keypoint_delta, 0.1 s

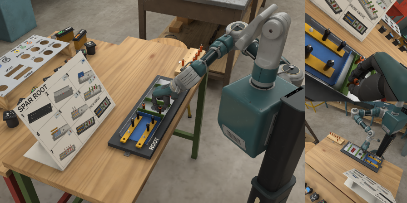R 30 950 1082, -4 100 2, -91 -4 40, 3, tips 15 37 124, 24 53 126, 6 56 126, -10 41 59, -22 41 53. Base. Camera 1013, 0 64 77, 100 0 0

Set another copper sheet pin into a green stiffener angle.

R501508500497499501505499498t501514494i498493497m499492496r500500499l500501499 B500500500
